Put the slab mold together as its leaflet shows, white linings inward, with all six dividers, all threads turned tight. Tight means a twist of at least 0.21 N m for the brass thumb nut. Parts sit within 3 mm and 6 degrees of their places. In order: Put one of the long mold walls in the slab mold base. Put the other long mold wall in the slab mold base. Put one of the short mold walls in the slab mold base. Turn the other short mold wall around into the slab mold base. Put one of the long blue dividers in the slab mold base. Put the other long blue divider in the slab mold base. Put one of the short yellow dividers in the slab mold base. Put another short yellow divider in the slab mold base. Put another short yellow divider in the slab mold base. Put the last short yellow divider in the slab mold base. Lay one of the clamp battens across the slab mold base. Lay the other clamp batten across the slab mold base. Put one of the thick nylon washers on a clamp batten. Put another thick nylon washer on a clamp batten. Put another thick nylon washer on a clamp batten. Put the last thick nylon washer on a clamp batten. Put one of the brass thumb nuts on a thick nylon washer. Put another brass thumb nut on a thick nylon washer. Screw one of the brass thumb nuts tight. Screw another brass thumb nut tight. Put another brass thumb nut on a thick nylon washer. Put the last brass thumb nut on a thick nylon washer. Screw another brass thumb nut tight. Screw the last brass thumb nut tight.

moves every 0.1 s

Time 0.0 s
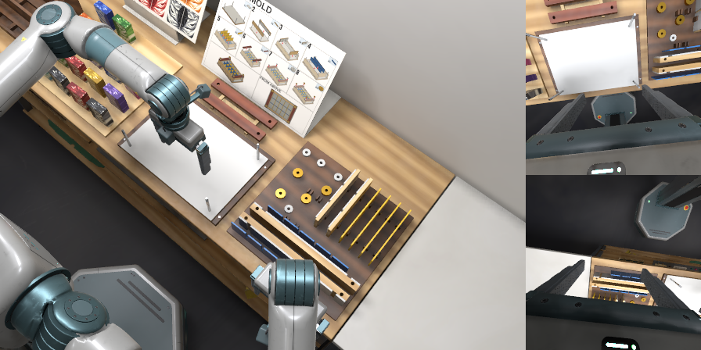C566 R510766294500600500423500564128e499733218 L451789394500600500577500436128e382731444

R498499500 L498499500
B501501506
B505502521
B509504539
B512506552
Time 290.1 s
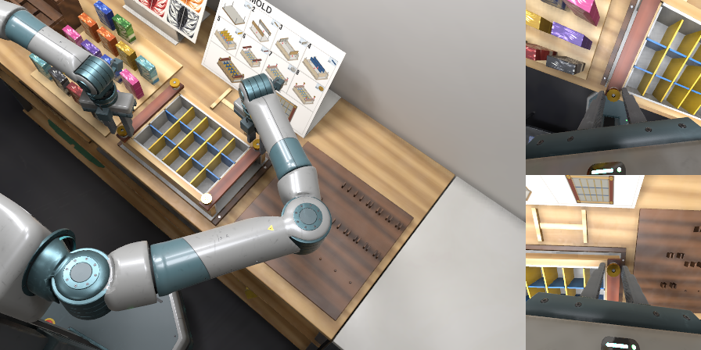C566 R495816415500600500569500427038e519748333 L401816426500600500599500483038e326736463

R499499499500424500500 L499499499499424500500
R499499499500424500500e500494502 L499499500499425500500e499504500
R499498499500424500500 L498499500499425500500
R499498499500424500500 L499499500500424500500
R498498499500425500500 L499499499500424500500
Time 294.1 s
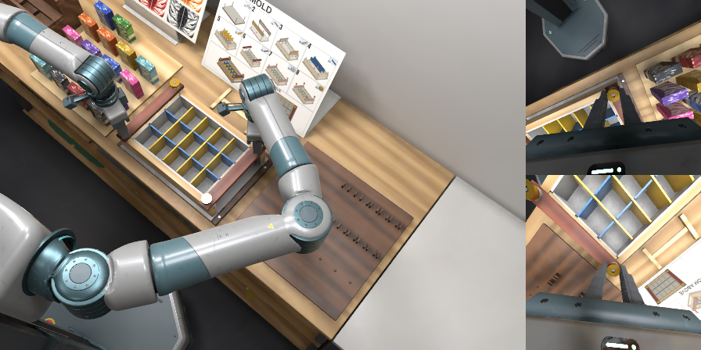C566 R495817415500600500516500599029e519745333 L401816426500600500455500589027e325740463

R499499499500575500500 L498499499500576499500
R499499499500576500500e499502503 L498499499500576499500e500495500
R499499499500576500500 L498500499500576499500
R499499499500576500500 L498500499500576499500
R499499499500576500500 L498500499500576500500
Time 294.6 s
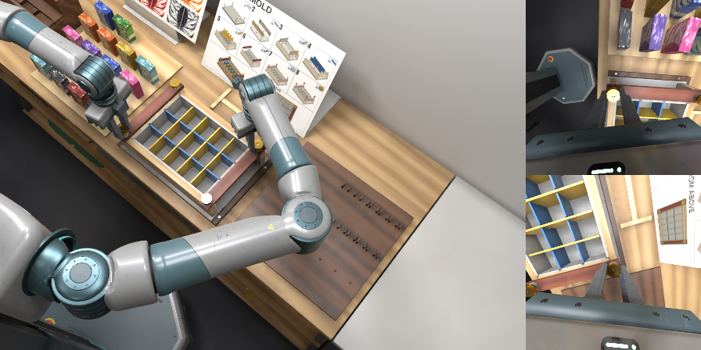C566 R495817415500600500594500535029e519746333 L401816426501600500555500583027e325738463

R499499499500575500500 L498500499500576500500e502494500
R499499499500575500500 L498500499500576500500
R499499499500575500500e499503502 L498500499500576499500
R499499499500576500500 L498500499500576499500
R499499499500576500500 L498500499500576499500
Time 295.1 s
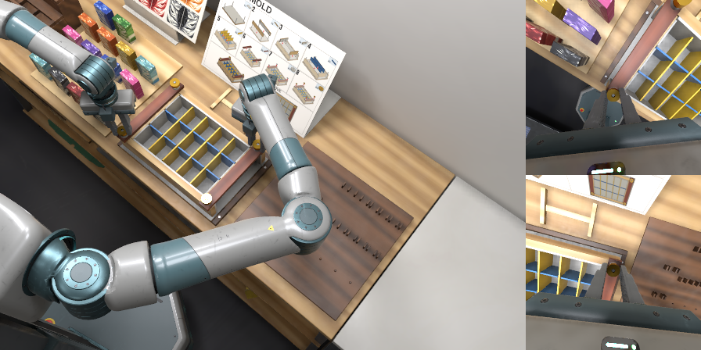C566 R495817415500600500577500437029e519748333 L401816426500600499600500493027e325736463

R499499499500576500500 L499500499500575499500
R499499499500576500500 L499500499500575499500e500496500
R499499499500576500500 L499500499500576499500
R499499499500576500500e499503502 L499500499500576499500
R499499499500575500500 L499500499500576499500
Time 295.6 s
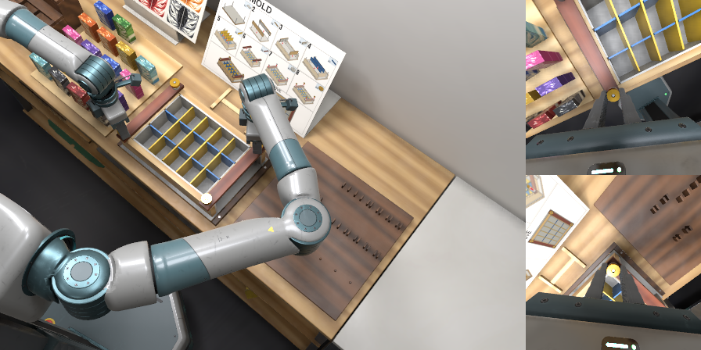C566 R495817415500600500493500400029e518750333 L401816426500600499552500415027e326734463

R499499499500574500500 L499500499500574499500
R499499499500542500500 L499499499500542499500
R499499499500497500510 L499499499500497499511e499501500
R499499499500456500500 L499499499500457499500e499501500
R499499499501434500500 L499499500500435500500
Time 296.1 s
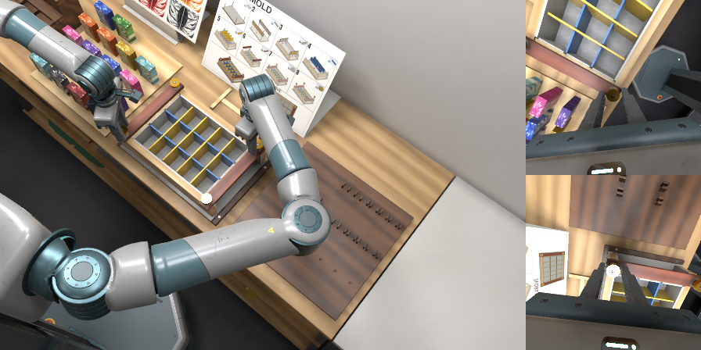C566 R496817415500600500446500416039e518750333 L401816426500600500505500400038e326734463

R498498500501427500500 L499499500500427500500
R498499499500425500500 L498500500500425500500
R498499500500424500500 L498500500500424500500e499506500
R498499500500424500500e500494503 L498499500500424500500
R499498500500424500500 L499499499500424500500
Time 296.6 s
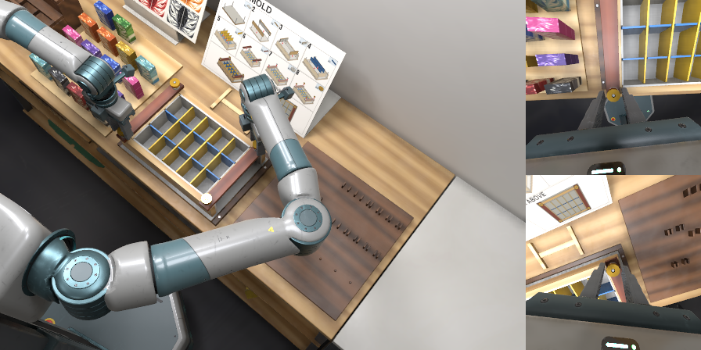C566 R495817415500600500545500411039e519749333 L401817426500600500588500453038e326735463

R499498499501424500500 L499498499500424500500
R499498499501424500500 L499499499499424500500e499504500
R499499499501425500500 L499500499499424500500
R499499500500425499500 L499500499500424500500
R499499500500424499500 L499500499500424500500
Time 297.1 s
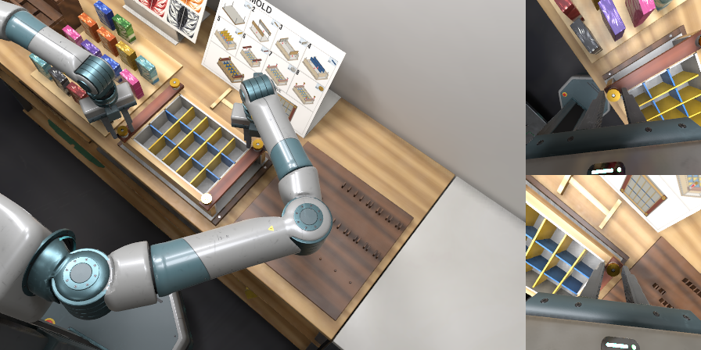C566 R496817415500600500600500495039e519747332 L401817426500600499584500554038e325737463

R498499500500424499500 L499499500500425500500
R498499499500424500500e500497502 L499499500500425500500e498505499
R498499499500424500500 L499499500500424500500
R499498499500424500500 L499499499500424500500
R499498500500424500500 L499499499500424500500
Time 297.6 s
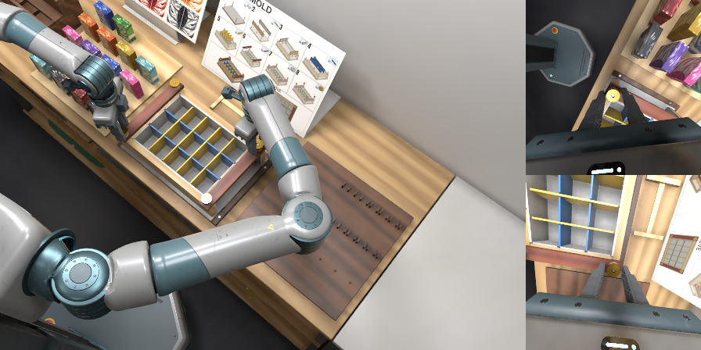C566 R495817415500600500554500584039e519746333 L401816426500600500495500600038e325739463

R499499500500425500500 L499499499500424500500e500505500
R499499500500425500500e499497504 L498499499500424500500
R499499499500424500500 L498499500500424501500
R499498499500424500500 L498499500499425501500
R499499499500424499500 L499500499499425500500
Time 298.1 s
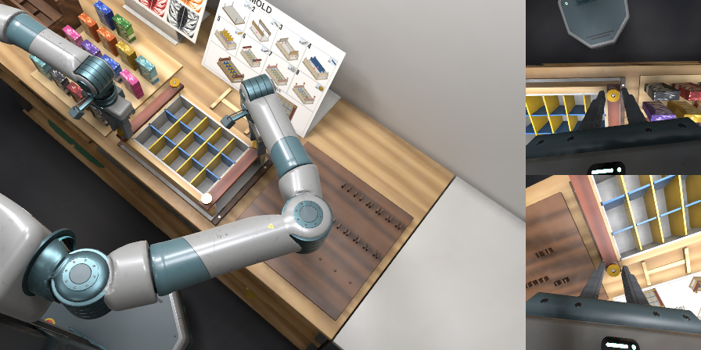C566 R495817415500600500453500588039e519745333 L401816426500600500411500545038e325741463

R499499500500424499500 L499500499500424500500
R498499500500424499500e499496504 L499499499500424500500e499506500
R498499500500424500500 L499499499500424501500
R499498499500435500500 L499499500500435501500
R499498499500457500500 L499499499500457501500
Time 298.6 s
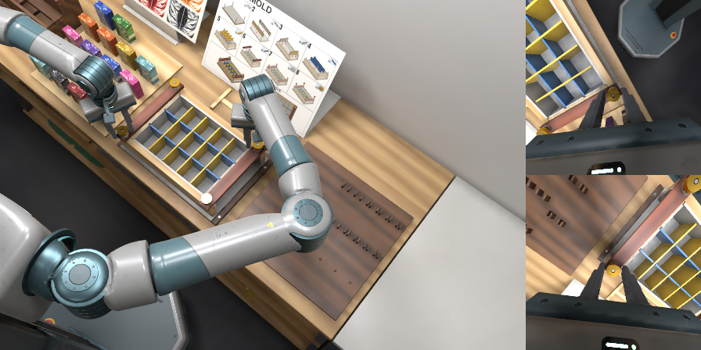C566 R495817415500600500401500513039e519743333 L401816426501600500411500454038e324744463

hold
hold
hold
hold
R499499500500523500477 L498500500500523499478
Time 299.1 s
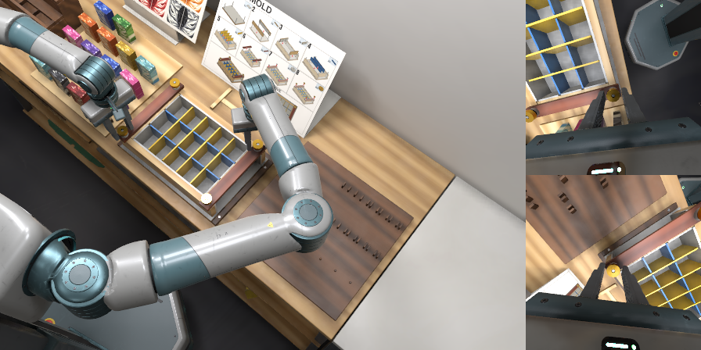C566 R495817415500600500401500486039e519743333 L401816426500600500427500431038e325744463

R499499500500547500500 L499500500500547499500e500496500
R499499500500566500500 L498500500500566499500
R499499500500573500500 L498500500500573499500
R499499500500575500500 L498500500501575499500
R499499500500576500500e499501502 L499500500501576499500e501492501
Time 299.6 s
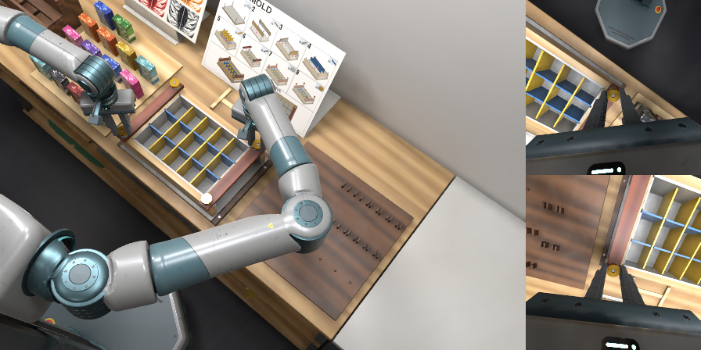C566 R495817415500600500415500553028e519744333 L401816426500600499400500494027e325743463

R499499499500576500500 L499500500501576499500
R499499499500576500500 L499500500500576499500
R499499499500576500500 L499500500500576499500
R499499499500576500500 L499500500500576499500
R499499499500576500500 L499500500500576499500e500496500
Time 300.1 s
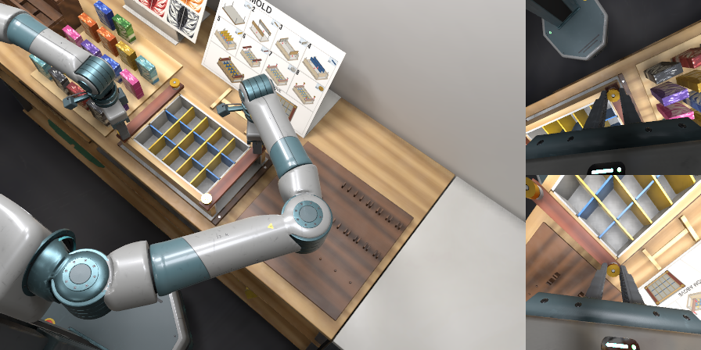C566 R495817415500600500514500599028e519745333 L401817426500600500455500589027e325740463

R499499499500576500500 L499500500500576499500
R499499499500576500500 L499500499500576499500
R499499499500576500500 L499500499500576499500
R499499499500576500500e499502503 L499500499500575499500e500495501
R499499499500576500500 L499500499500575499500
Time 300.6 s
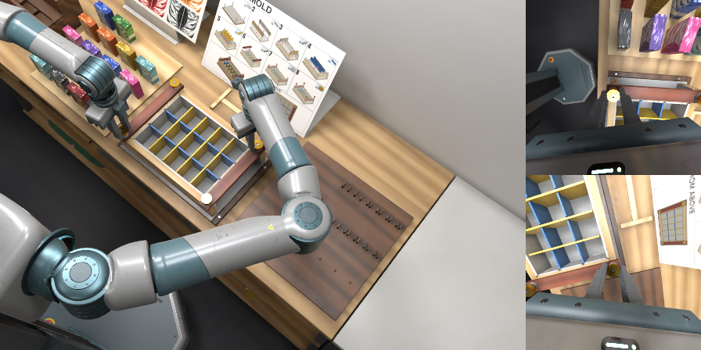C566 R495817415500600500593500536028e519747333 L401817426500600500555500583027e326738463

R499499499500576500500 L499500499500576499500
R499499498500576500500 L499500499500576499500
R499499498500576500500 L499500499500576499500e500497501
R499499498500576500500 L499500499500576499500
R498499498500576500500 L499500499500576499500
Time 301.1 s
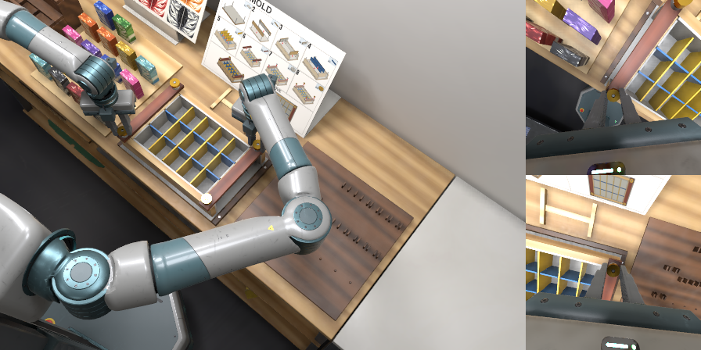C566 R496817415500600500584500445028e519748333 L401817426500600500600500504027e326736463

R498499499500576500500e499503502 L499500499500576499500
R498499499500575500500 L498500499500576499500e499497500
R498499499501575500500 L498500499500576499500
R498499499501576500500 L498500499500576499500
R498499499501576500500 L498500499500576499500e500495500
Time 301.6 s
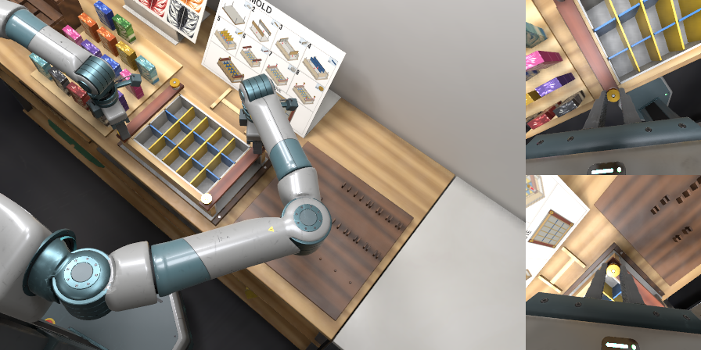C566 R496817415500600500483500401028e519749333 L401817426500600500543500410027e326734463

R498499499500575500500 L498500499500574499500
R498499499500542500500 L498500499500542499500
R498499499500497500510 L498500499500497500511
R498499499500456500500 L498500499500456500500
R499499499500435500500 L499499500500435500500
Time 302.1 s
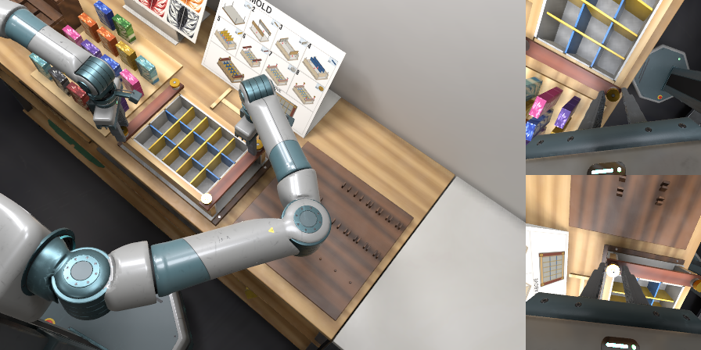C566 R495817415500600500446500416038e518750333 L401817426500600500504500400038e326734463

R499499500500427500500 L500498500500427500500e500505500
R499499500500425500500 L499499500500425500500
R499499500500424500500 L499499500500424500500
R499498500500424500500e500495503 L499499499500424500500e499504501
R499498500501424500500 L499499499500424500500
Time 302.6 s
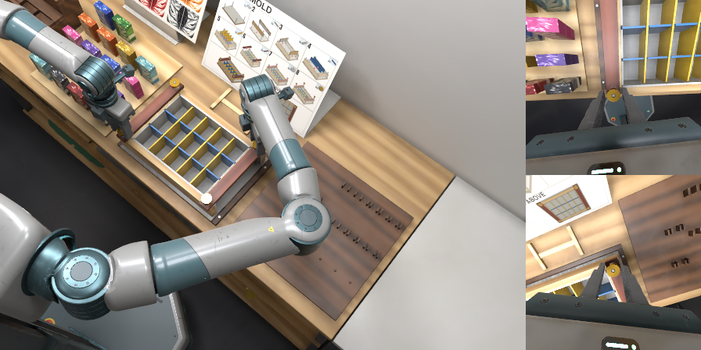C566 R495817415500600500535500406038e518749333 L401817426500600500583500444038e326736463

R499498499501424500500 L499499499499424500500
R499499499500424500500 L499499499499424500500e499504500
R499499499500424500500 L499500500499424500500
R498499500500424500500 L499500500500424500500
R498499500500425500500e500494502 L498500500500424500500
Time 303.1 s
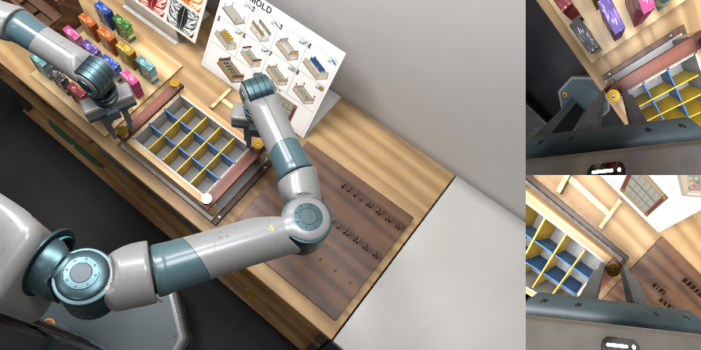C566 R495817415500600500599500484038e519747333 L401817426500600499590500544038e325737463

R499499499501425500500 L499499499500425500500
R499499499501424500500 L499499499500425500500e500504500
R499498499500424500500 L499499499500425501500
R499499499500424499500 L499499499500424501500
R498499500500424499500 L499499499500424500500
